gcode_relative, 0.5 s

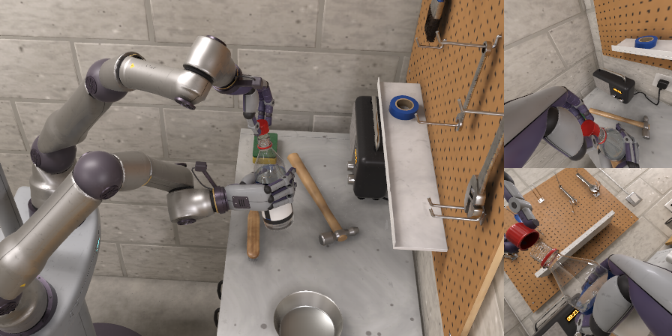R 624 114 167, 66 75 -3, 72 -63 28, 34, tips 13 17 135, 24 72 138, 6 64 137, -14 73 133. L 564 112 312, 20 -20 -96, -33 -94 12, 25, tips 17 -33 136, 25 -74 138, 6 -75 137, -14 -71 134. Camera 643 -985 1313, -6 69 -72, 100 9 0

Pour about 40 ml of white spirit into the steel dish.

T1 G91 G1 X0.0 Y0.0 Z0.0 A-0.2 B-0.3 C0.0 S18.5
T2 G91 G1 X2.6 Y-0.3 Z-11.5 A-0.8 B0.0 C-0.5 S10.2
